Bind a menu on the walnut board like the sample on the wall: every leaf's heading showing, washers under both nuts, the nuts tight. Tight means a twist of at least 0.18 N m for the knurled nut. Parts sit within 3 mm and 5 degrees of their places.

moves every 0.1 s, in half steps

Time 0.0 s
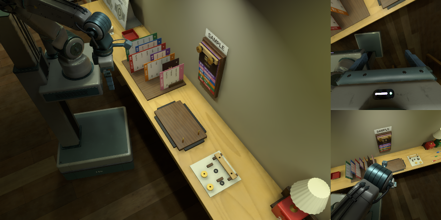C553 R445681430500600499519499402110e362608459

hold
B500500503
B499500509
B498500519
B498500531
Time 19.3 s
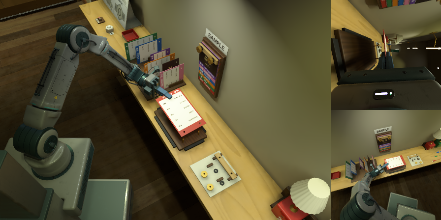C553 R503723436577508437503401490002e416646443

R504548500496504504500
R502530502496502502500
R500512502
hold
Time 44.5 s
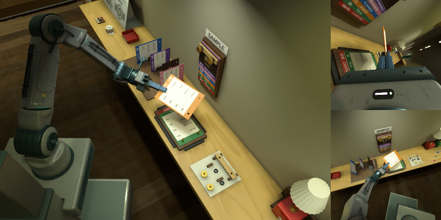C553 R498707433588509454488410459001e401630436

R519528472478528521500
R519530472477526523500
R519530472477526523500
R518540478480524522500
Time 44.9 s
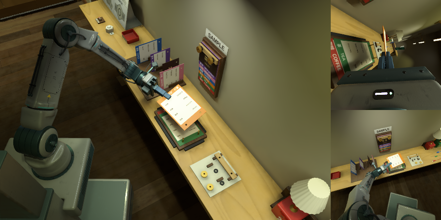C553 R502713428576513436497403476001e409636439

R516552486482522518500
R514566494486518514500
R512570502488514512500
R510558504492510510500
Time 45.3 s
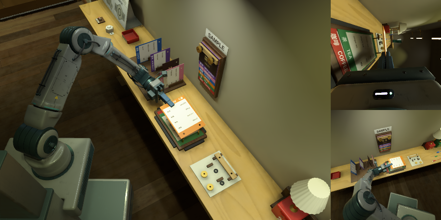C553 R505725426565513425505401487001e418648444

R506538502496506506500
R504518500498502502500
hold
hold
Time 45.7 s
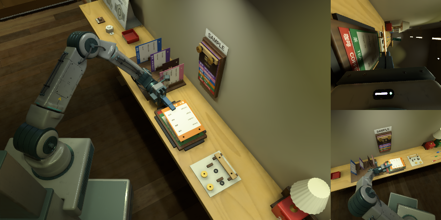C553 R506730427562513423507401489001e421653445

hold
hold
R498504500
R498508500
R498512498
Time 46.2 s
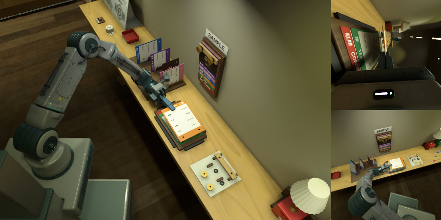C553 R505731427562513423507401489001e421654446

R500514498502502500500
R500516498506502502500
R502516500508500504500
R502514498508500504500
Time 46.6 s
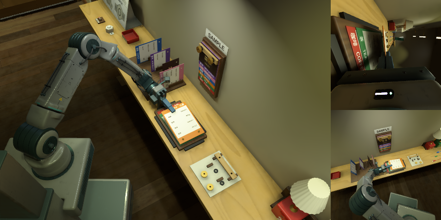C553 R505734426562517423509402485001e422654445

R500510498506500504500
hold
hold
R500500500
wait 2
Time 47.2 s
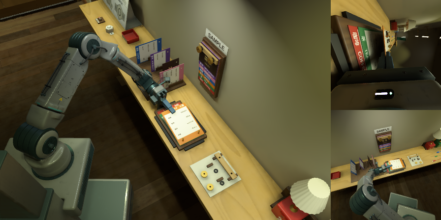C553 R505735426561520423510402483001e423654445

R500500500500500500540
R500500500500500500540
R500500500500500500531
hold
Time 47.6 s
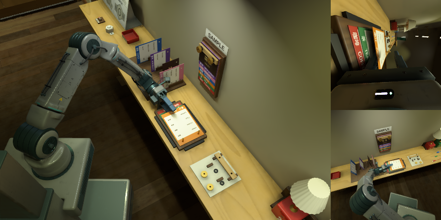C553 R505735426561520423510402483047e423654445

hold
hold
R498500506500494500500
R494500512500488500500
R485498524500478500500
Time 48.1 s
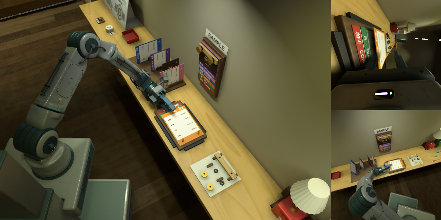C553 R505735428565520427511402484047e422653445

R481498534502468500500
R475500545506464498500
R469500551512468496479
R465500559522474494500
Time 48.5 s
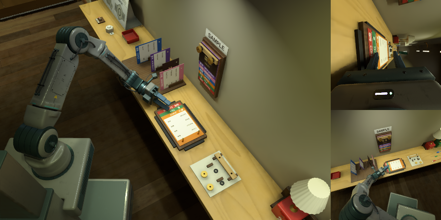C553 R499735437580522445513403481028e413648446

R463498565530478493500e450474501
R462500567534480493500e450478501
R460500569536482493500
R460500569536482493500
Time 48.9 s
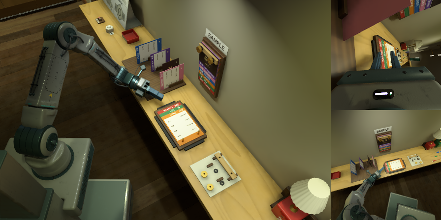C553 R492735450588529463513409460026e403644446

R460500569536482491500
R460502567536480491500
R462502569538480493500
R462500567536482493500
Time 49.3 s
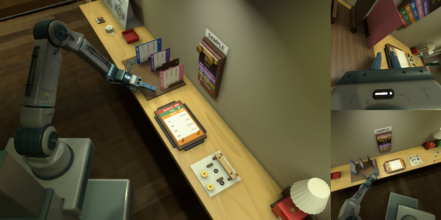C553 R484736464593531483515422439026e395641446

R462500569536482493500
R460502569536482493500
R460500569536480493500
R460500569536480491500
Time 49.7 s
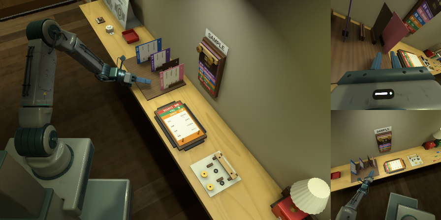C553 R476736478596528502520438424026e388642447

R460498569536480491500
R460498567536482493500
R460498567536482493500
R458498567536482493500
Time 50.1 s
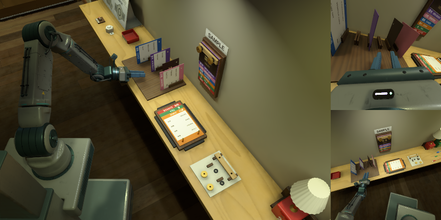C553 R468735491596520521528458414026e382645449

R458498569536480491500
R460500567536480491500
R462500567536482491500
R460500567536482493500
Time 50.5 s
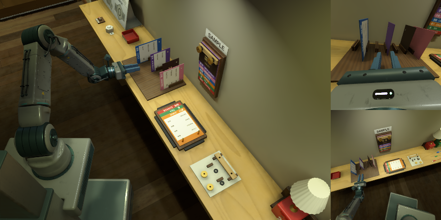C553 R459735505593508536537479410026e378652452

R460498567536482493500
R465500561534482493500
R469500553528484493500
R479500538520490494500
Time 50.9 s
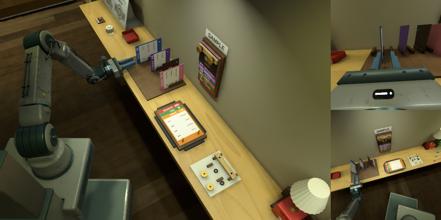C553 R452735517588494547547497412026e374660456

R487498524512494496500
R494500510506496498500
hold
hold
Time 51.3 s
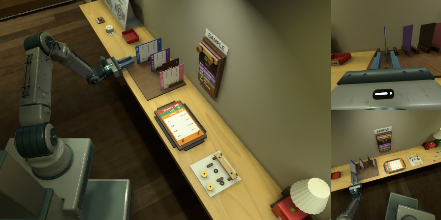C553 R451735519587492548549500413026e373663457

R502498500
hold
hold
hold
R512502506502500502492
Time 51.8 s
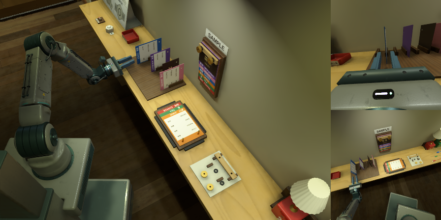C553 R451735519587492548549500413024e373663457

R524504513504500502500
R534506517
R536506517
R534504517
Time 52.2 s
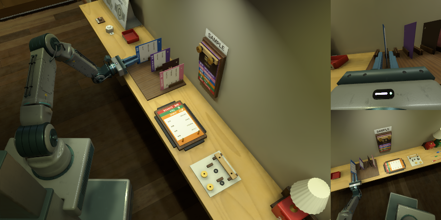C553 R458736522587492548548502412018e377666458

R530504515
R520502512
R512502508
R506502502
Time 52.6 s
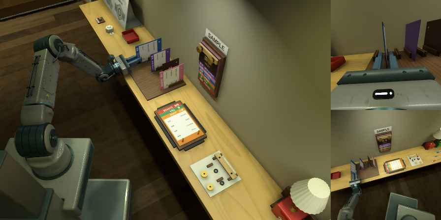C553 R462737524587492548548502413018e380668459

hold
hold
R500500500500500500482
hold
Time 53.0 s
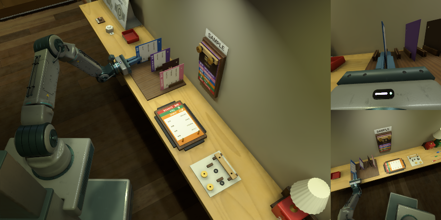C553 R462737524587492548549502413002e380668459

hold
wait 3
R492490496
R482478490
R480448488
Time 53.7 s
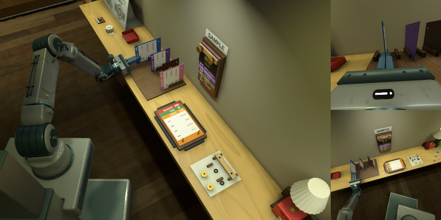C553 R460735523587492548549502413001e379666458

R486422492
R492402496
R494394496
R496392496
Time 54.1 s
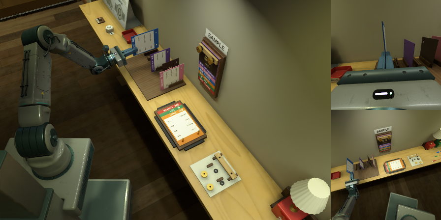C553 R458720522587492548549502413001e377651452

R498398498
R498422500
R500448500
R500474500
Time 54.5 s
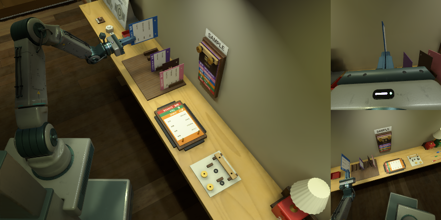C553 R458701522587492548549502413001e376639445

hold
hold
hold
R504500486496504500500
R511498470492510500500
